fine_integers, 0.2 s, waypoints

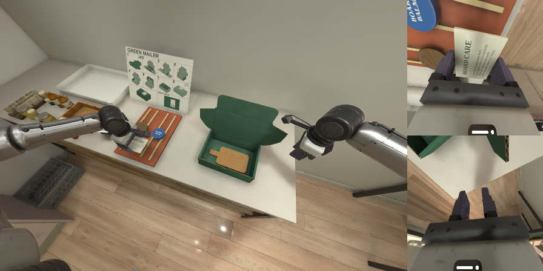R 532 -239 1021, 0 0 -100, 94 -35 0, 28. L 418 428 917, 0 0 -100, -100 2 0, 74. Base. Head 18 58. Camera 225 22 1470, 50 16 -85, 31 -95 0
53230,-23917,102145,-25826,-17841,-48,2771,41807,42834,91668,-21991,22360,-15,7399,0,0,0,3147,10119

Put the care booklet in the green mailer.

53203,-23889,102151,-25831,-17844,-43,2771,42677,38264,93191,-21985,22390,-4,7305,-13,-42,-2,3202,10121
